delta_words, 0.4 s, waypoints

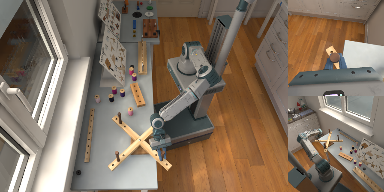R 108 1176 473, 16 82 -55, -96 0 -28, 16. Base. Camera 2065, 0 79 61, 100 0 0

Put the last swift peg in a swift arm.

R left 1 open 20 B500500500
